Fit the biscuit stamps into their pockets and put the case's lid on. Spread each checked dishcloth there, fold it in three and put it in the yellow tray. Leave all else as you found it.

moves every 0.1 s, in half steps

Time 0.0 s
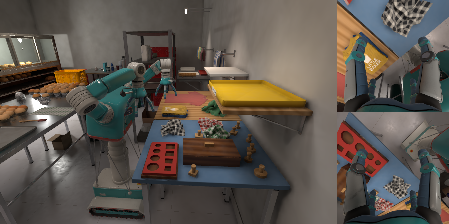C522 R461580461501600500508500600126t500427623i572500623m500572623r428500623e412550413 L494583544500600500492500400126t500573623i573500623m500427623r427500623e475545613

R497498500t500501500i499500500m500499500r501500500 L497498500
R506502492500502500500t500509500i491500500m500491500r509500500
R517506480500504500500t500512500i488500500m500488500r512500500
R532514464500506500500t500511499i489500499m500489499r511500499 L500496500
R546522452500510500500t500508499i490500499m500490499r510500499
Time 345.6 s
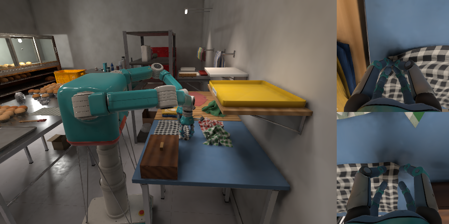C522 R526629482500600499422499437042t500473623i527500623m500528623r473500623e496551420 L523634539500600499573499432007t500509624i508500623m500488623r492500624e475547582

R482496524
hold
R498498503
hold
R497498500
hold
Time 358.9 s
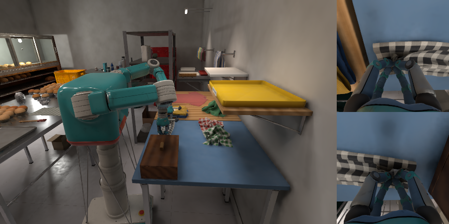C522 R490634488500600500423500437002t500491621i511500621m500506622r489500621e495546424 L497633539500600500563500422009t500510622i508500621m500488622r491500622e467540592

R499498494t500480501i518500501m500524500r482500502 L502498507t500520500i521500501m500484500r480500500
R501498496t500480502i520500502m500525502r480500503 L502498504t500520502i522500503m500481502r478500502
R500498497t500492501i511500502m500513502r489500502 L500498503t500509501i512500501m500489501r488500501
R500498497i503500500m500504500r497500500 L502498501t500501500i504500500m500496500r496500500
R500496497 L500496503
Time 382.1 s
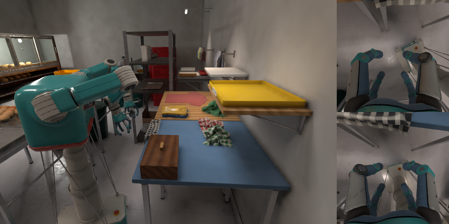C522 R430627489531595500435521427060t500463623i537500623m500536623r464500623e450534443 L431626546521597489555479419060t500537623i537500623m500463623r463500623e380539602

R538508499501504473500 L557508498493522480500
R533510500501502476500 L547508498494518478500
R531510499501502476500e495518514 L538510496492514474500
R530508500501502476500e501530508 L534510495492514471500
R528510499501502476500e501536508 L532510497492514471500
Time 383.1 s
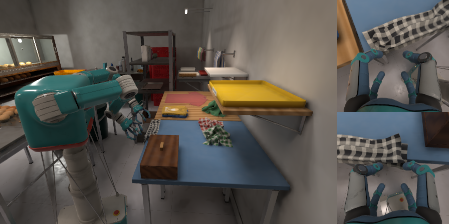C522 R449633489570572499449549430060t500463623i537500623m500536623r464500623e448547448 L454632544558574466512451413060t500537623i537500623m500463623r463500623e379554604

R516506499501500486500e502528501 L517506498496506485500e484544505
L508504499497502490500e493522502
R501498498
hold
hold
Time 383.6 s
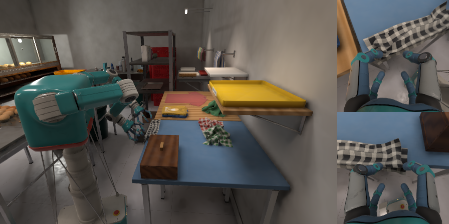C522 R452634489574567499452552430060t500463623i537500623m500536623r464500623e448551448 L456633543562569463506449414060t500537623i537500623m500463623r463500623e377559605

R499498502500502500500t500495500i505500500m500505500r495500500 L500498500500498500500t500505500i504500500m500496500r496500500
R500500500t500487500i513500500m500513500r487500500 L500498500499494502500t500513500i513500500m500487500r487500500
R503502500500502500500t500486500i514500500m500515500r485500500 L501500498499490502500t500514500i514500500m500486500r486500500
R504502501500504500500m500511500r489500500 L502500497497488500500
R504500501 L502500497497488500500t500504500
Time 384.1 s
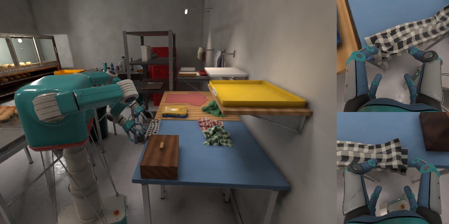C522 R452635489574567497450552431087t500450623i549500623m500550623r450500623e448551449 L457634543564569466512448416087t500550623i549500623m500451624r451500623e377562605

R504500501500502500500 L502500497497488500500
R504502501500504500500 L504500495497486500500e493530500
R503502500t500500501 L504502495497486500500
R503500500501504498500 L504502498497486500500e492534497
R504500501 L503500500497486500500
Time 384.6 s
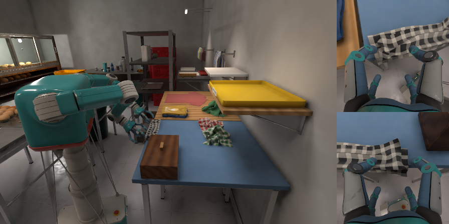C522 R454635489574567495448553433090t500448623i551500623m500552623r448500623e448552449 L459635543567569473523445419090t500552623i551500623m500449623r449500623e375569604

R504502501500504500500 L504500498497488500500
R504502501 L504500498497488500500
R504500501500502500500 L504500498497486500500
R506500499500504500500 L505500496497488500500
R514502498 L514502495497492500500
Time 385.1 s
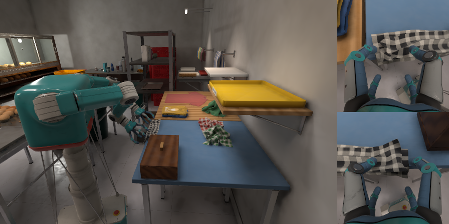C522 R455636489574567493446553434090t500448624i551500623m500552623r448500623e448554449 L460636542570568479533443424090t500552623i551500623m500449623r449500623e375575603

R524504498 L522502497497494500500
R531502496 L528502496
R532500497 L531502496
R527500498 L525500497
R520498497 L517498498
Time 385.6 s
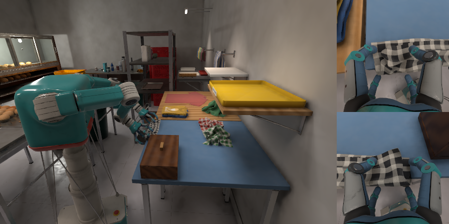C522 R463638489574567492446553435090t500448624i551500623m500552623r448500623e451554446 L467637542570568480535443426090t500552623i551500623m500449623r449500623e381577600

R508498499 L507496498
L501496498
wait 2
R498496499t500498500i502500500m500502500r498500500 Lt500501500i501500500m500499500r499500500
Rt500490500i511500500m500510500r490500500 Lt500509500i510500500m500491500r491500500
Rt500486500i516500500m500516500r484500500 Lt500516500i517500500m500484500r484500500
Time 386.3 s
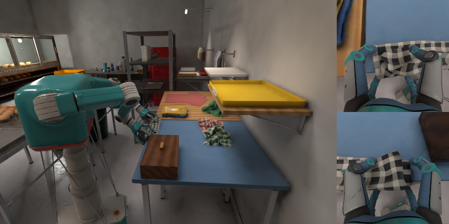C522 R465638489574567492446553435096t500445624i554500623m500555624r445500623e451553445 L469637541570568480535442426095t500554623i554500623m500447624r447500623e381577599

Rt500487500 Li514500500r486500500
Lt500508500
hold
hold
hold
Lt500499500
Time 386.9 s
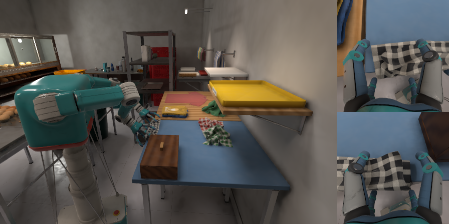C522 R465638489574567492446553435122t500432624i567500623m500568623r432500623e451553445 L469637541570568480535442426122t500568623i567500623m500433624r433500623e381577599

R498498499 L500498500
R500500500 L501500498
R500502500 L501502498
R501504498 L501504498501500498500
R501504498 L503504500
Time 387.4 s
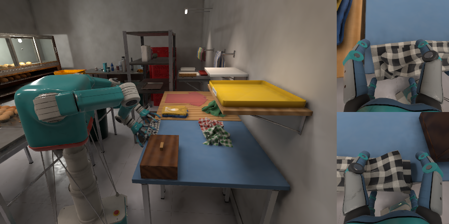C522 R465639488574567492446553435122t500432624i567500623m500568623r432500623e451554445 L469638541570568480534443426121t500567623i567500623m500433623r433500623e382578599

R503504500 L504504498
R503502500 L504504498
R506500499 L504502498
R507500498 L506500499
R507500498 L508500499
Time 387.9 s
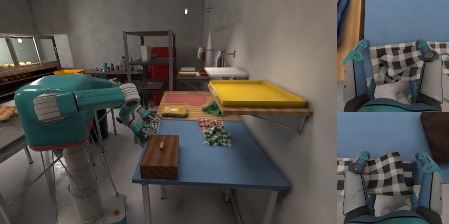C522 R467640488574567492446553435122t500432624i567500623m500568623r432500623e451555445 L471639541570568480534443426121t500567623i567500623m500433623r433500623e383579598

R507498500 L508500499
R507498500 L507498498
R507496498 L507496498
R507496498 L507496498
R507496498 L506496499
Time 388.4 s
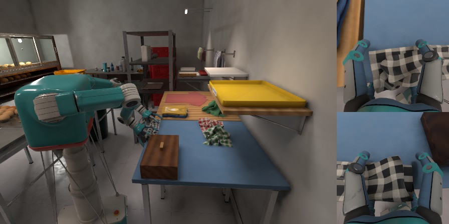C522 R469640488574567492446553435122t500432624i567500623m500568623r432500623e452555444 L473640541570568480534443426121t500567623i567500623m500433623r433500623e385579597

R506496499 L504496501
L503496500
hold
hold
R496496499t500501500i498500500m500499500r501500500 L496496499t500499500i498500500m500501500r501500500
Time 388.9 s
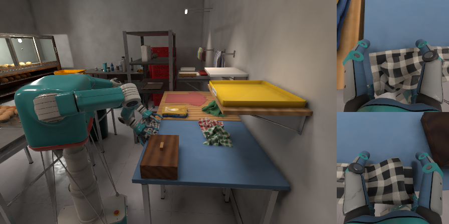C522 R470640488574567492446553435122t500432624i567500623m500568623r432500623e452555443 L474639541570568480534443426121t500567623i567500623m500433623r433500623e385579597

R493496500t500510500i490500500m500491500r510500500 L493494500t500490500i490500500m500509500r509500500
Rt500512500i488500500m500489500r512500500 Lt500488500i488500500m500511500r511500500
R494496501i488500500m500489499r511500499 L494494501i489500500m500510500r511500500
R494494501t500506499i488500500m500490499r511500499 Lt500494500i488500500m500510500r511500500
R494494501t500504499i488500500m500489500r512500500 L494496501t500496500i488500500m500511500r511500500
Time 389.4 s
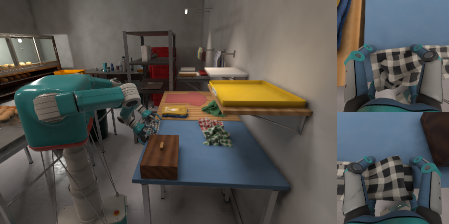C522 R468639488574567492446553435094t500446623i550500623m500553623r448500623e452555444 L473639541570568480534443426094t500554624i551500623m500447624r448500624e384578597

R496494499t500505499i488500500m500487500r513500500 L493494500t500495500i488500500m500511500r511500500
R496494499t500507500i488500500m500488500r501500500 Lt500494500i488500500m500511500r511500500
R496494499t500508500i488500500m500501500 L496494499t500492500i488500500m500511500r498500500
R494492501t500509500i488500500r498500500 L496492499t500492500i488500500m500498500
R494492501t500508500i495500500 L496492499t500492500i495500500
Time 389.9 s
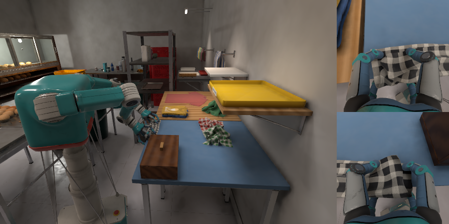C522 R467639488574567492446553435079t500457623i533500623m500549623r450500623e452554444 L472638541570568480534442426076t500544624i534500623m500454624r451500624e383578598

R493494500t500512500i495500500 L494492501t500489500i494500500m500497499
R493494500t500512500i496500500 L493494502t500488500
R493496500t500502500i495500499m500495500r506500500 L492496501t500496500i497500500m500502500r502500500
R493496500t500511497i479500493m500476497r525500497 L493496500t500492497i485500495m500518498r517500498
R493496500t500522490i465500481m500459487r541500488 L493496500t500481492i470500486m500535491r535500491
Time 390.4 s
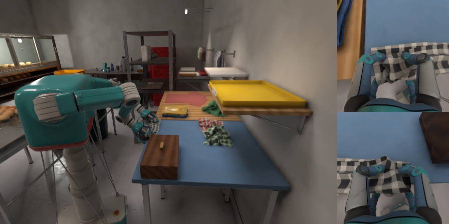C522 R466638488574567492445552435054t500472621i519500620m500539623r461500623e451554444 L470638541570568480534443426060t500530622i523500621m500456623r460500623e382578598

R494496501t500525489i466500480m500461485r540500485 L493494500t500471486i460500474m500548479r547500481
R497492500t500519491i472500483m500462482r537500483 L494492498t500474486i462500473m500550474r541500479
R494490501t500510497i473500485m500461481r538500482 L501494496t500487495i475500486m500539481r526500488
R493490502t500503501i478500490m500466485r533500486 L501494496t500497502i489500500m500532486r514500496
R492490501t500499502i483500494m500472489r527500490 L501494496t500502504i495500504m500524491r504500501
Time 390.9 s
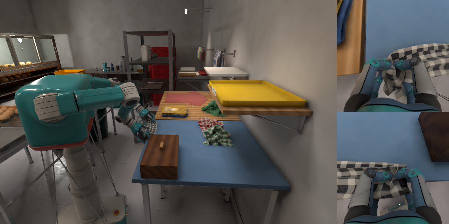C522 R465638488575566492446553434033t500490616i513500618m500536624r464500624e451554445 L468637542570568479534442426031t500510616i505500612m500466625r482500617e381577600

R490490503t500496503i487500497m500478492r521500493 L498494496t500504504i498500505m500519493r500500503
R489490502t500494504i491500499m500482494r516500495 L498494496t500504503i500500506m500516494r497500503
R489490502t500493504i494500500m500486495r513500496 L495496496t500504503i503500507m500514495r494500504
R486488502t500494504i496500502m500488497r510500497 L495496496i504500507m500513496r493500504
Rt500495503i498500503m500490497r508500498 L494498498t500503502i505500506m500512496r494500502
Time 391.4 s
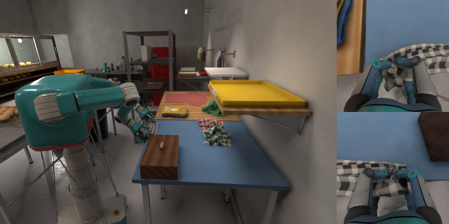C522 R464637489575565492447553434035t500482621i512500620m500529623r467500623e450554446 L468637541571567479533441426040t500516621i504500616m500463626r476500621e380578600

R486490502502500504500m500495499 L493498500m500512496r496500501
Rt500499501 L494498501t500502501i505500504m500509497r497500501
Ri500500501 Li503500503
R497500500r499500500 Lt500501501m500499501r498500501
Li503500502
